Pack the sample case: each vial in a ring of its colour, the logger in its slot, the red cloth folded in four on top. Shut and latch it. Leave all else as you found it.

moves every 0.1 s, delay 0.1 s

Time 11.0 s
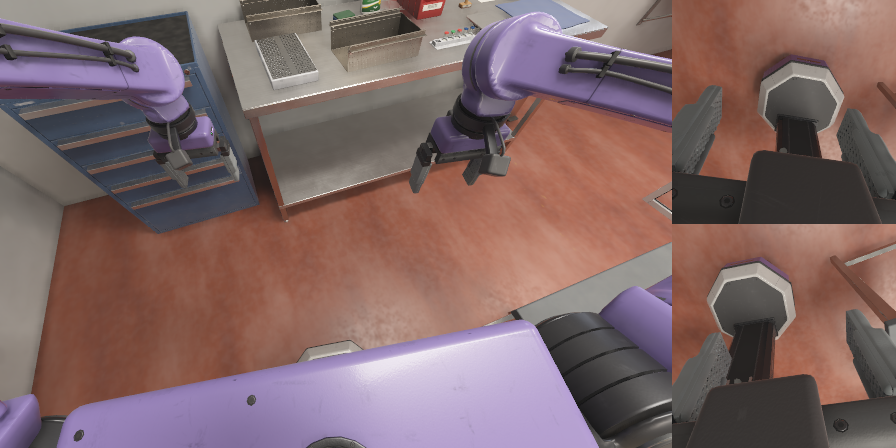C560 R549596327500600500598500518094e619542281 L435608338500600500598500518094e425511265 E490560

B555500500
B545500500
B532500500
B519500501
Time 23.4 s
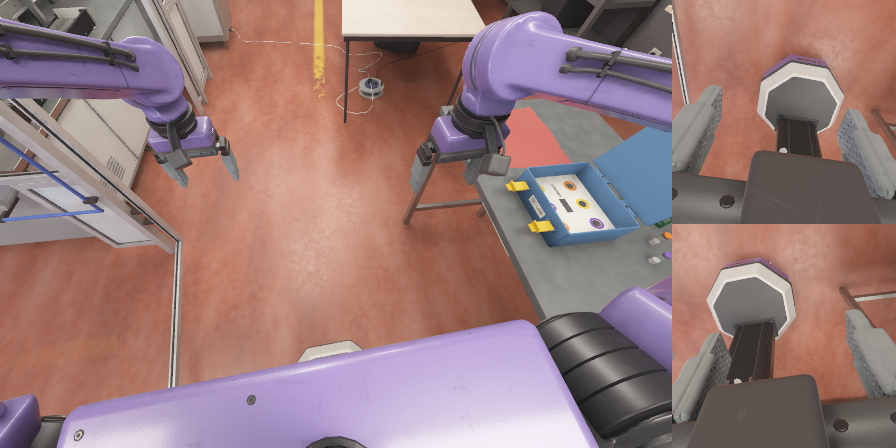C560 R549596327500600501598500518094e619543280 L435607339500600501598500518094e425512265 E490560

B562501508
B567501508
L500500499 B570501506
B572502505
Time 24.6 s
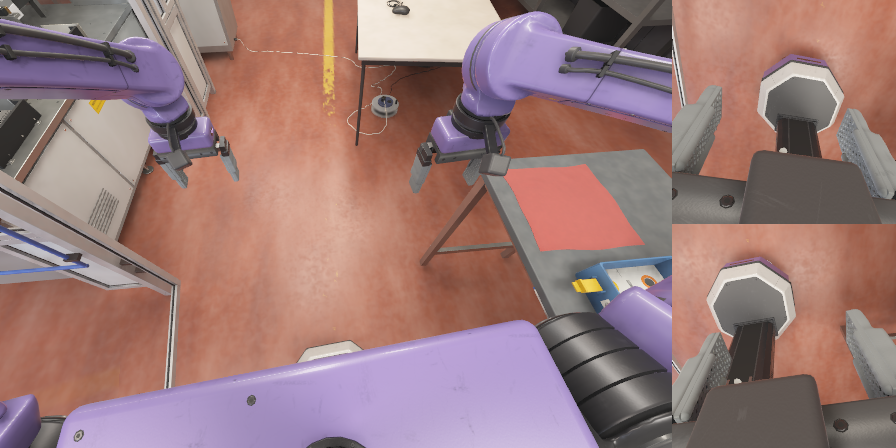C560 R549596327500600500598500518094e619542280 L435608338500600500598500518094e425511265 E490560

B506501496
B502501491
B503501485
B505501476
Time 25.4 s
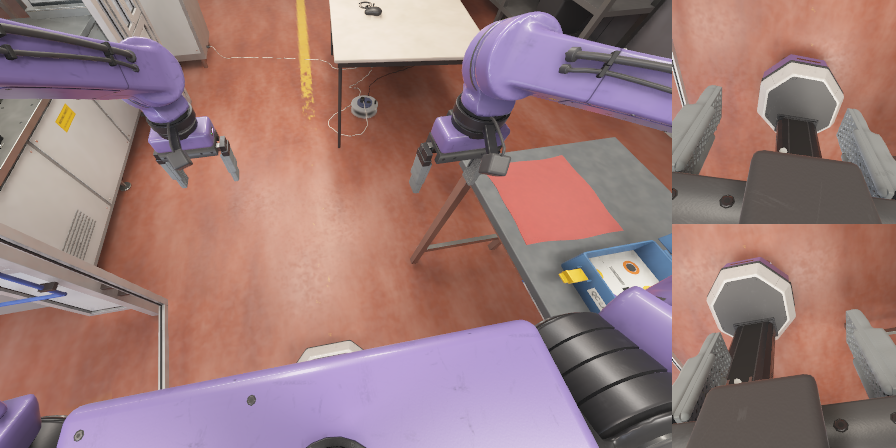C560 R549596327500600500598500518094e619542282 L435608338500600500598500518094e424511264 E490560

B516500439
L502500500 B518500432
B520500426
B522500421
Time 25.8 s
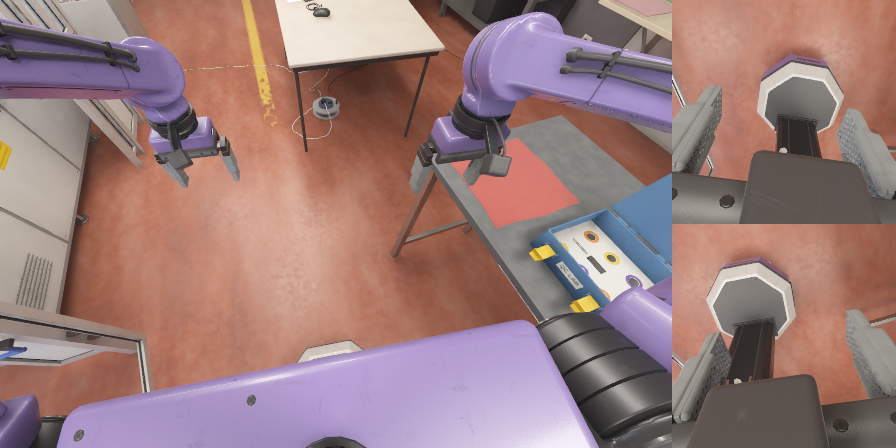C560 R549596327500600500598500518094e618543283 L435608338500600500598500518094e424511263 E490560

R501500501 B523499415
R501500500 B523499410
L501499500 B524499407
B525498405
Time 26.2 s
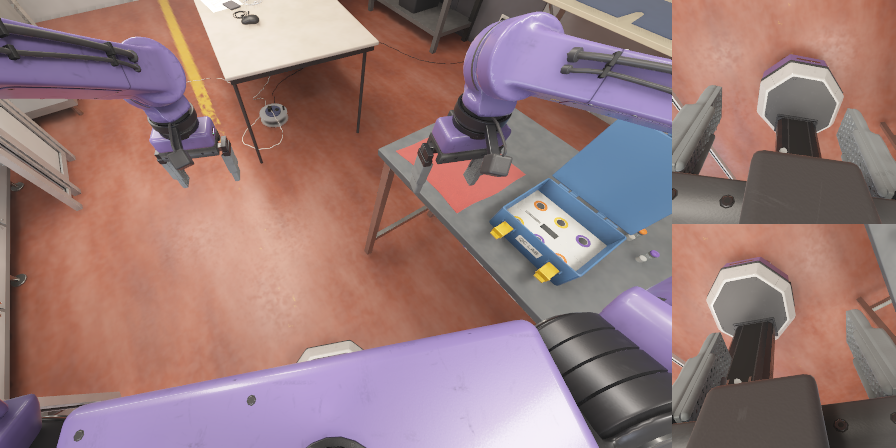C560 R549596327500600500598500518094e618543283 L435608338500600500598500518094e424511262 E490560

B526498402
R500500500 B526498401
B526498402
B526498402
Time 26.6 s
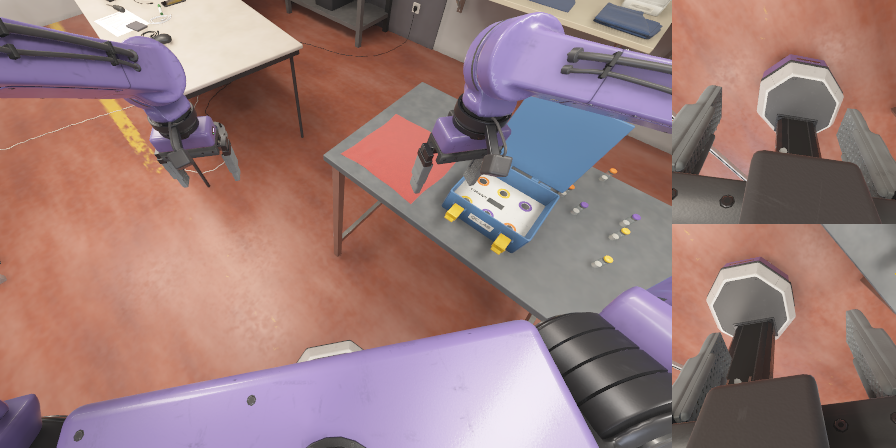C560 R549596326500600500598500518094e618543283 L435608338500600500598500518094e424512262 E490560

B526498403
B525498405
B525498408
B524498413
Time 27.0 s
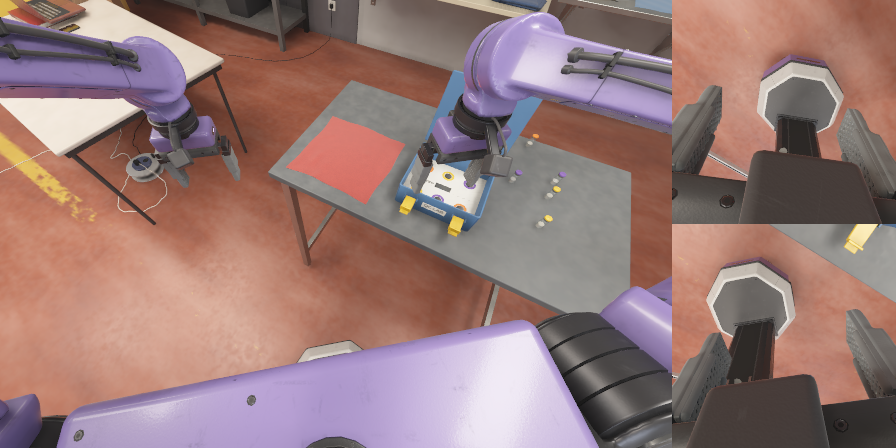C560 R549596326500600500598500518094e620543280 L435608338500600500598500518094e425512266 E490560

B522498418
B520498422
B519498429
B518498436
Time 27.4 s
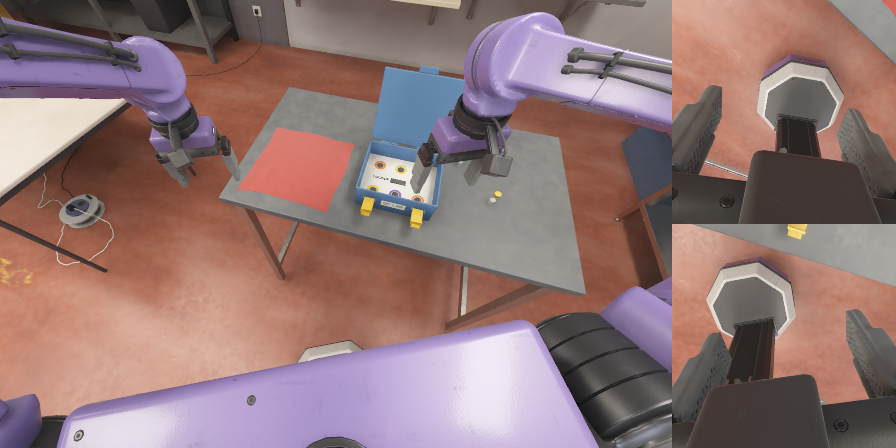C560 R549596326500600500598500518094e618543282 L435608338500600500598500518094e424512263 E490560

B516498443
R499500500 L499500499 B514499450
B512499459
B510499467
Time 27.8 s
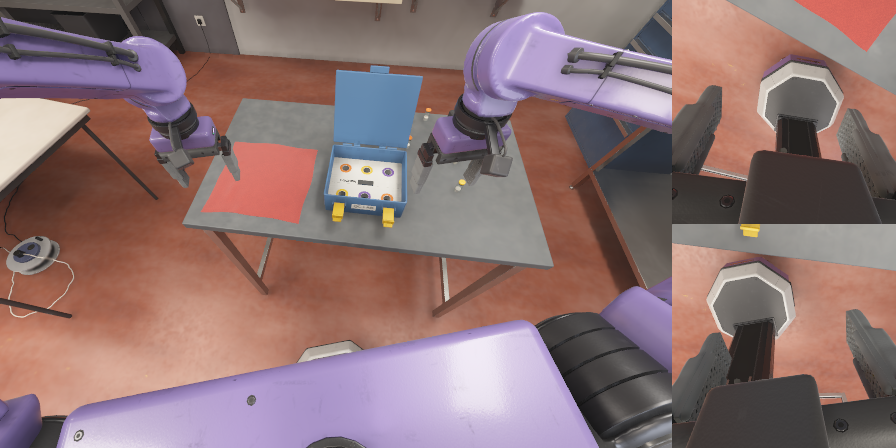C560 R549596326500600500598500518094e619543281 L435608338500600500598500518094e424512264 E490560

R499499499 B508499474
L499500499 B505499482
R498499500 L498500499 B503499491
hold
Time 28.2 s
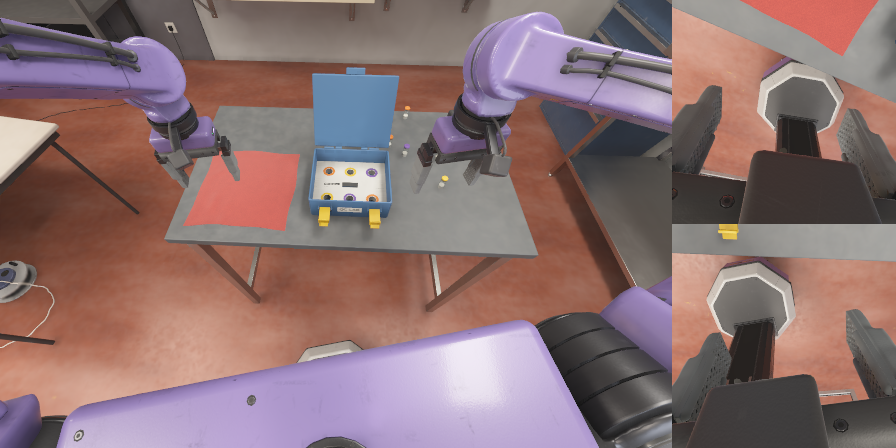C560 R549596327500600500598500518094e619543280 L435608338500600500598500518094e425511266 E490560

hold
hold
R500500500
hold
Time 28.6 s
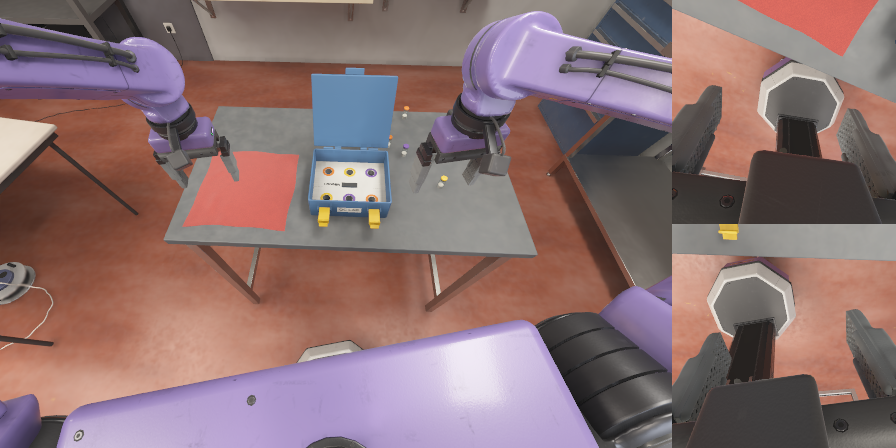C560 R549596327500600500598500518094e619542281 L435608338500600500598500518094e425511266 E490560

hold
B502500504
B508500516
B517501535
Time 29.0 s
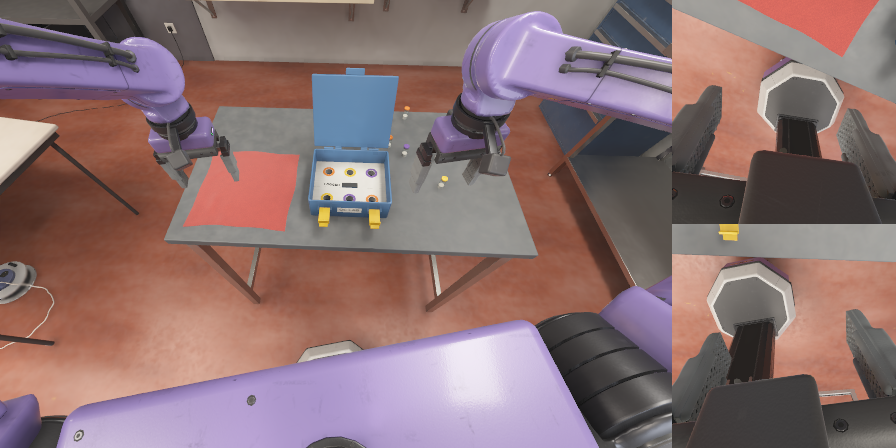C560 R549596327500600500598500518094e619542281 L435608338500600500598500518094e425511266 E490560

R497500502 L497501502 B525501553
R496501505 L496503503 B530502566
B533502571
L497501500 B533502571
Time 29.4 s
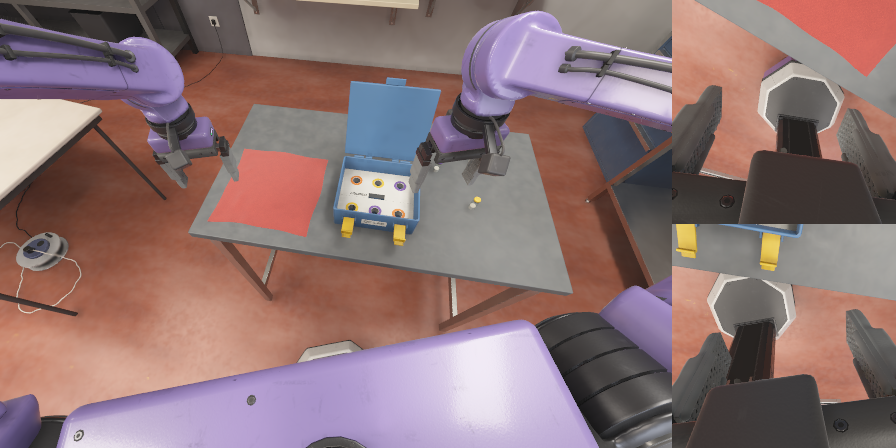C560 R548596327500600500598500518094e619542280 L434608338500600500598500518094e425511265 E490560

R499499498 L499499498 B531502564
B525502553
B517501536
L502499499
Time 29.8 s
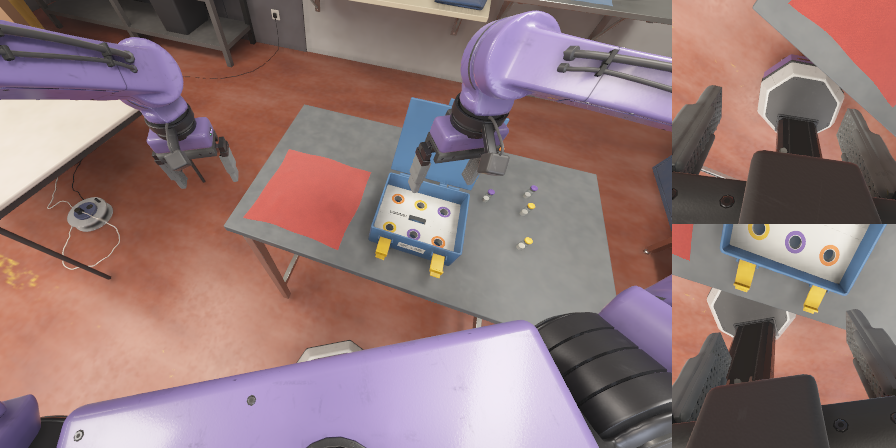C560 R549596327500600500598500518094e620542280 L435608338500600500598500518094e425511265 E490560

R503499496 L503498498 B505500494
B509500474
L504498499 B516500457
R502502503 B521499443
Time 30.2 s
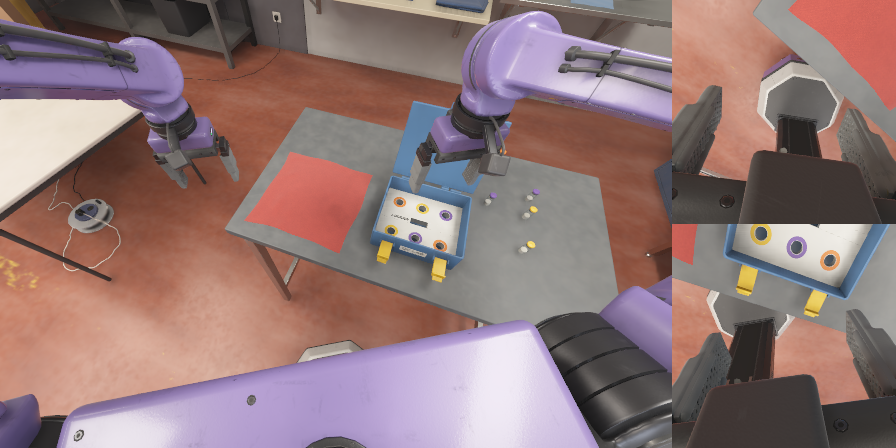C560 R549595327500600501598500518094e618542284 L435607339500600501598500518094e424512265 E490560

R501502505 L501503506 B526499433
B528499426
L502500500 B529498426
B527498427
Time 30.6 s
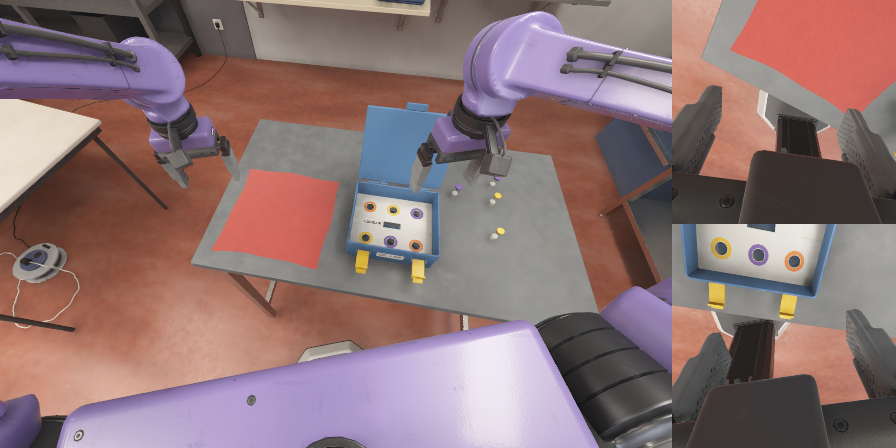C560 R549596326500600500598500518094e619542282 L435608338500600500598500518094e425511262 E490560

B524499437
B519499450
L498500499 B514500465
B507500482
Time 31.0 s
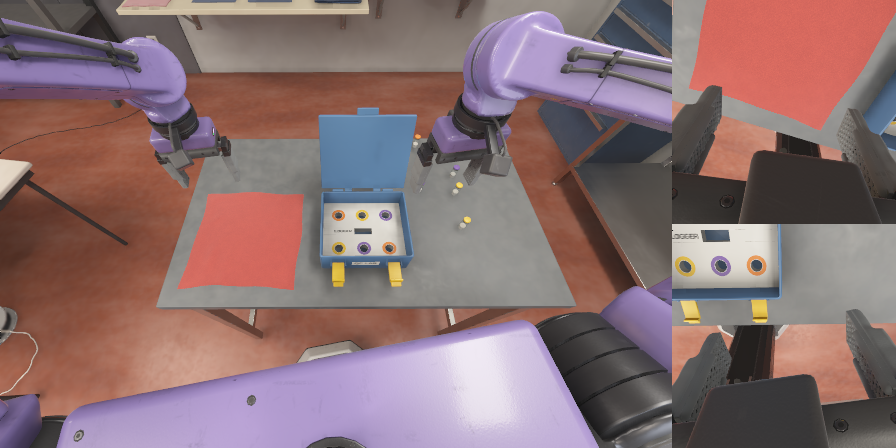C560 R549596326500600500598500518094e618542281 L435608338500600500598500518094e424511263 E490560

R498499498 L497499498
R498499498
hold
hold
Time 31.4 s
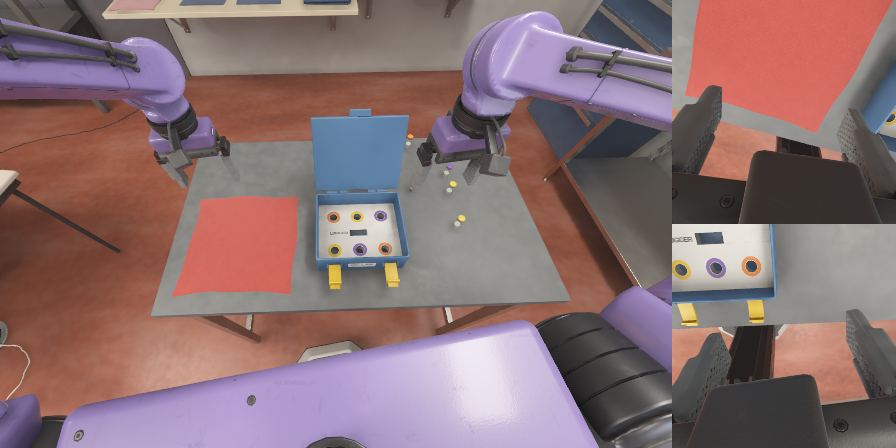C560 R549596327500600500598500518094e619542281 L435608338500600500598500518094e425512266 E490560

L500500501
hold
hold
hold
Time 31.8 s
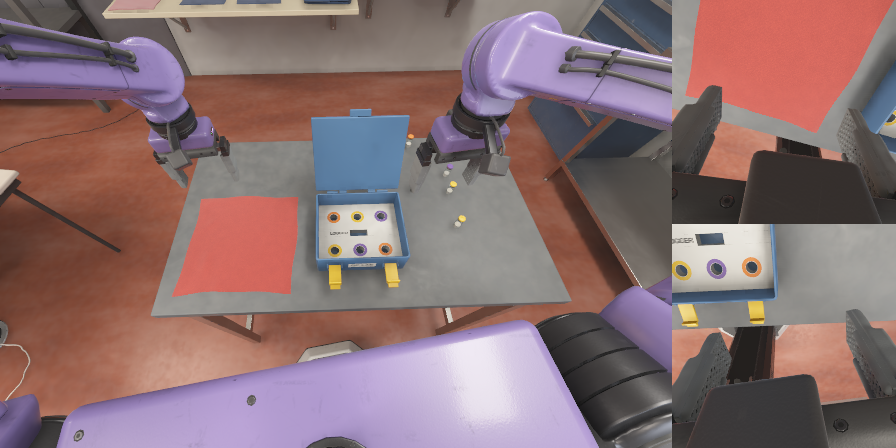C560 R549596327500600500598500518094e619542281 L435608338500600500598500518094e425511265 E490560

L500500499
hold
hold
R506508507500501500460
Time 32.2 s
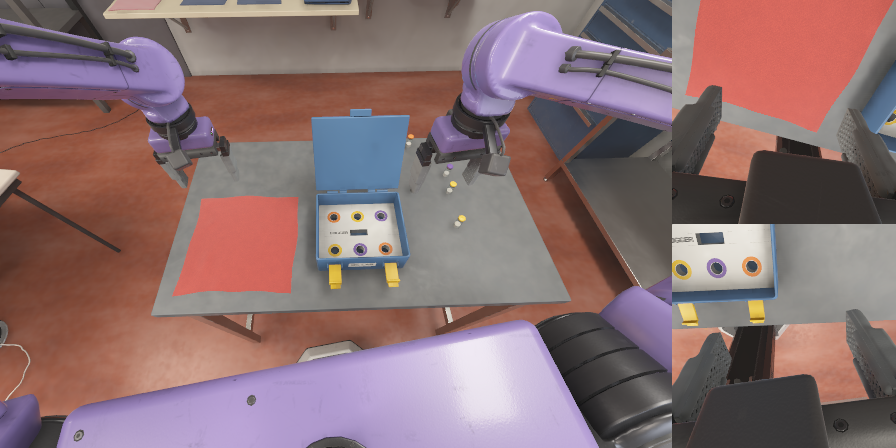C560 R549596327500600500598500518094e619542281 L435608338500600500598500518094e425511266 E490560

R514517515500501500460
R523530526500502500468
R531539535500503500500
R535546540500504500500
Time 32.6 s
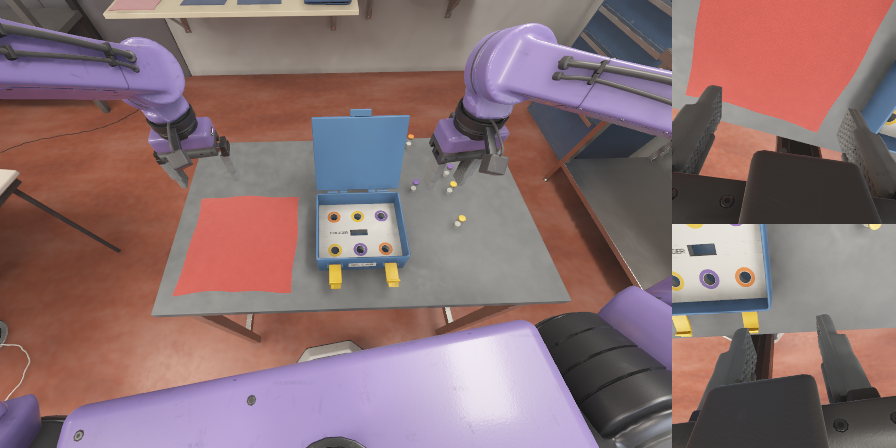C560 R554603333500600500599500516050e621546282 L435608338500600500598500518094e425511266 E490560

R538549543500504500500
R539550543501504500500
R539550543501504500500e499518511
R539550543e496516514
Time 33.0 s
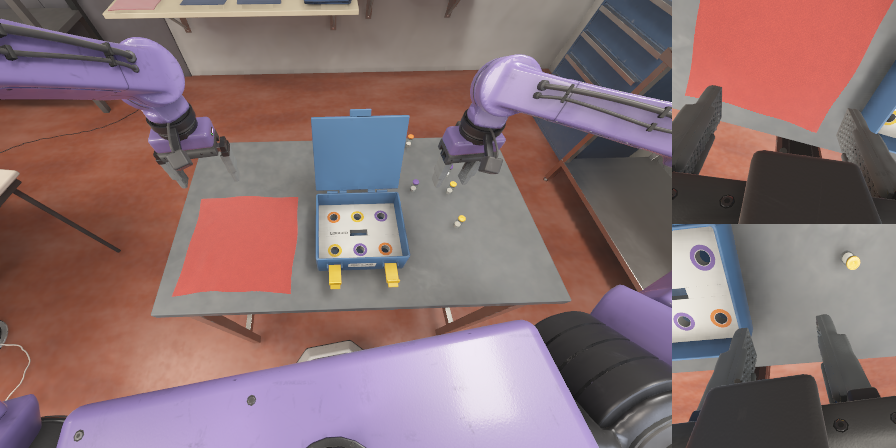C560 R565617345500600499599501512050e621551284 L435608338500600500598500518094e425511266 E490560

R539550544501504500500e493513517
R539550544501504500500e489512521
R538550544501504499500e486512524
R538548543501504499500
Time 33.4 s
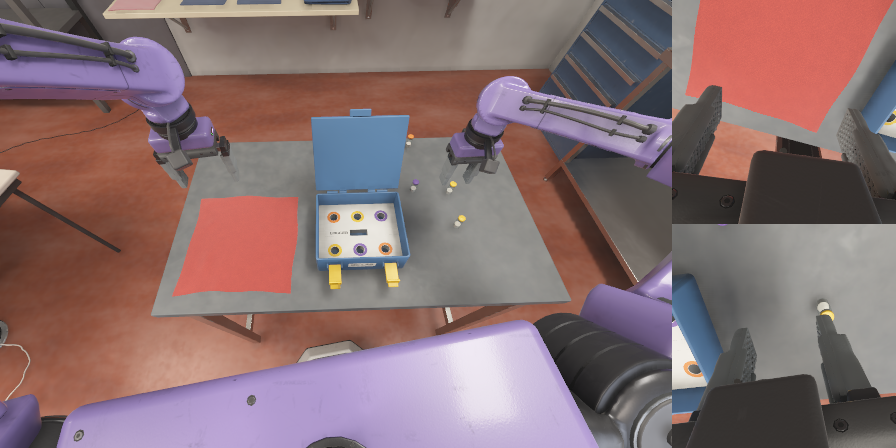C560 R577633359499600499600501508050e619555289 L435608338500600500598500518094e425511266 E490560

R535545541
R530538534502503500500
R522529526
R514517517
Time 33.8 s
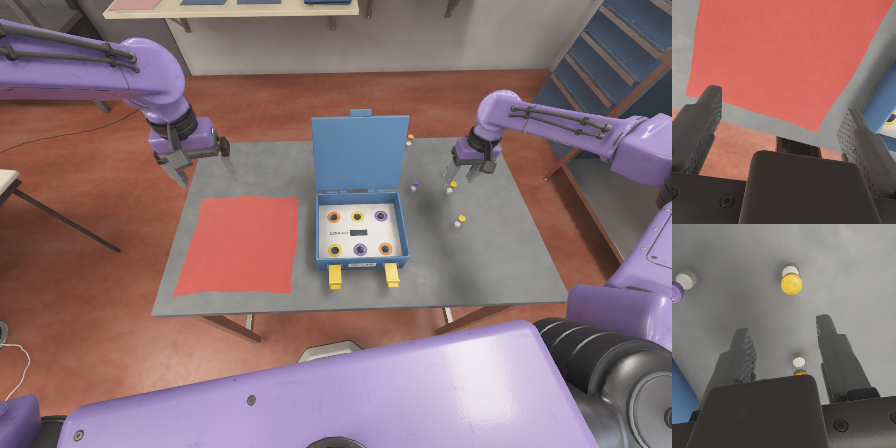C560 R588647371500600499600500505050e613559297 L435608338500600500598500518094e425511266 E490560

R506508509
hold
hold
hold
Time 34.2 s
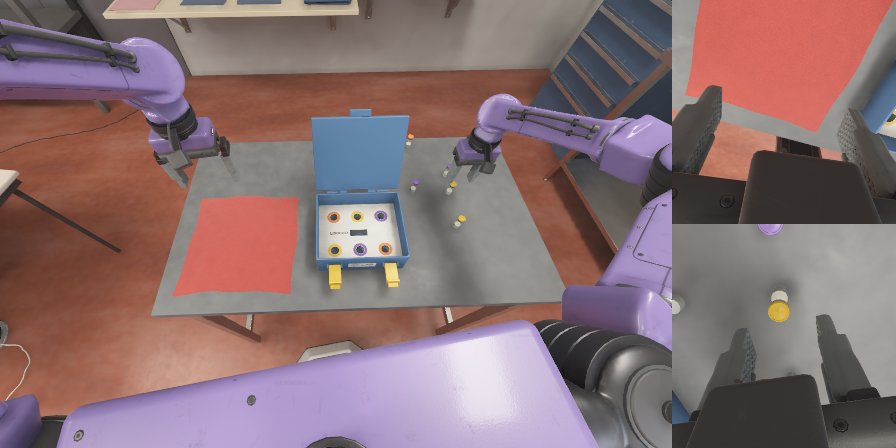C560 R590650374500600500600500504050e611561300 L435608338500600500598500518094e425511266 E490560

R499508502
R498517504
R497524505
R497526505
R498524503
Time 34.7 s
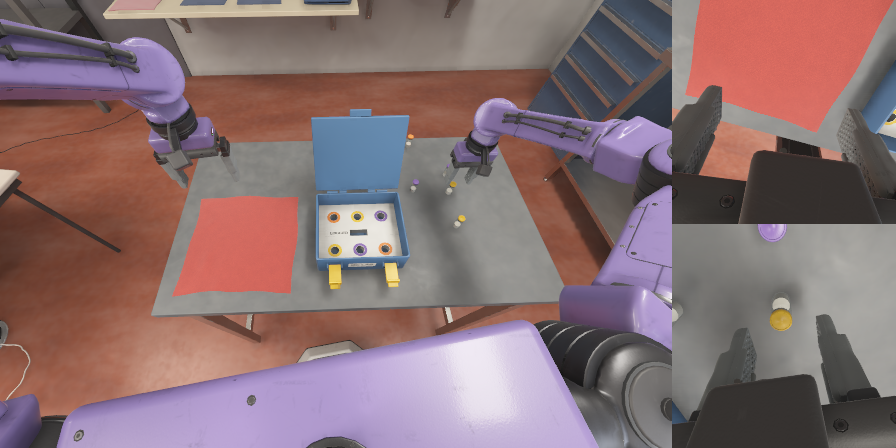C560 R590654375500600500600500504050e609563302 L435608338500600500598500518094e425511266 E490560

R499521501500500500500
R500514500
hold
hold
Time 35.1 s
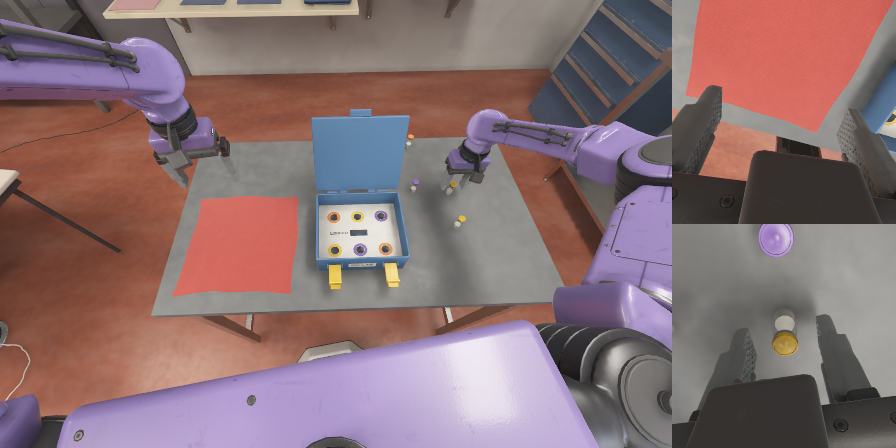C560 R589662376500600500600500504050e606566305 L435608338500600500598500518094e425511266 E490560

R500500500500500500462
hold
hold
hold
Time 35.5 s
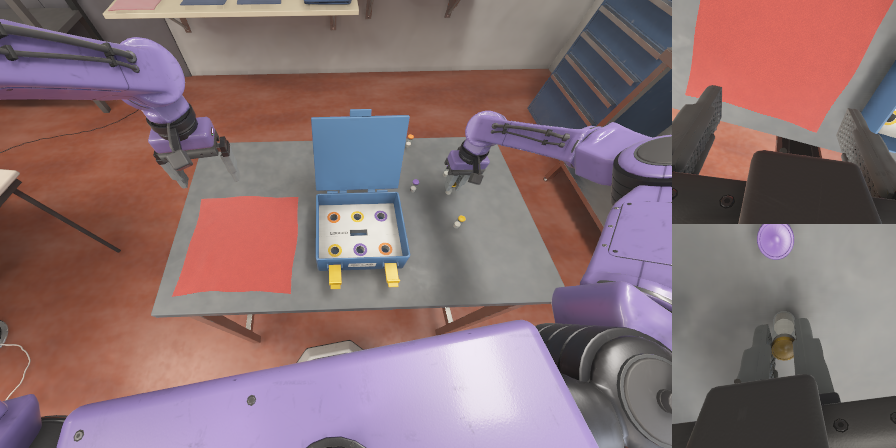C560 R589662376500600500600500504018e606566305 L435608338500600500598500518094e425511266 E490560

R499498499
R496489497500500500493e506497494
R491479494500500500504
R479468486
R467463477
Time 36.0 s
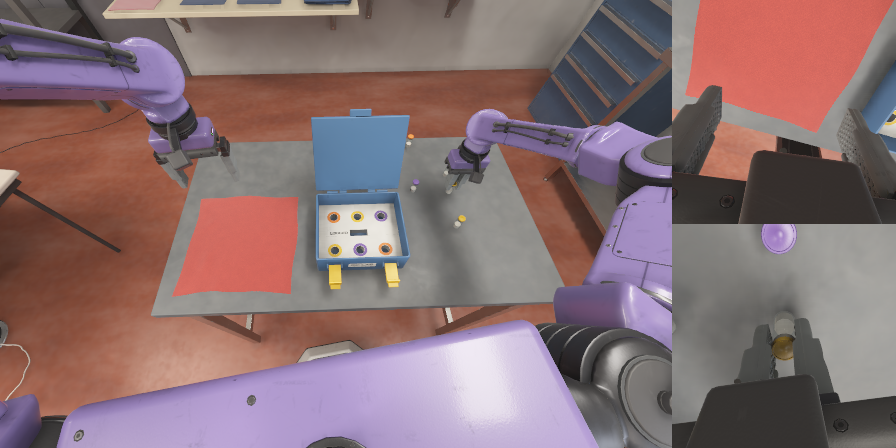C560 R588659375500600500600500504018e608565303 L435608338500600500598500518094e425511266 E490560

R456463470
R449466465e508480488
R446470463
R443472464
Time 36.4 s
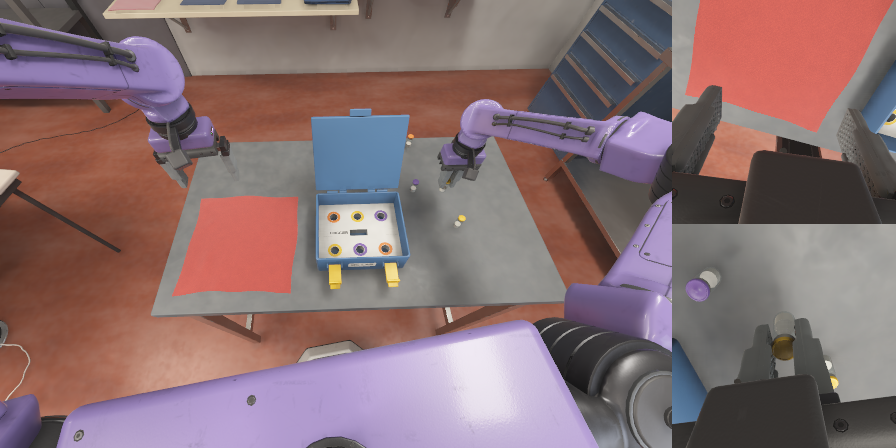C560 R577648368500600501600500504018e611558299 L435608338500600500598500518094e425511266 E490560

R441476467 L500500500
R437479470e484481509
R433484475e475482516
R431489480e467485522
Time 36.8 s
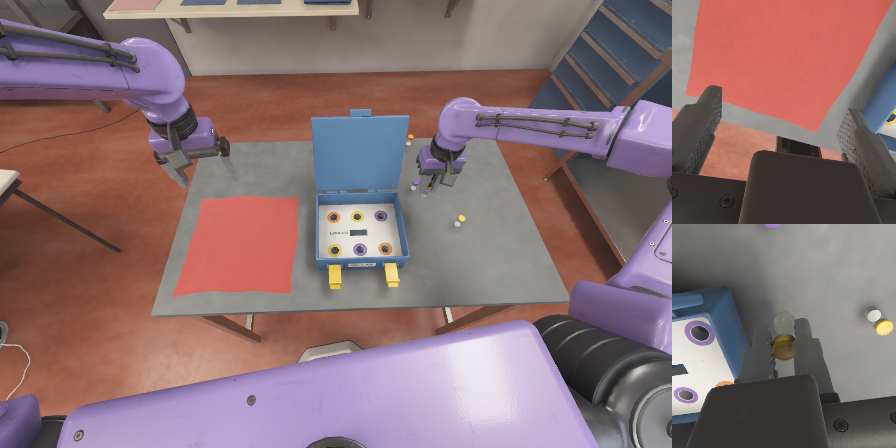C560 R556639356500600500600500504018e608551300 L435608338500600500598500518094e425511266 E490560

R429494486e459486526
R429499490e452489528
R432507493e451495527
R437515494e452502525
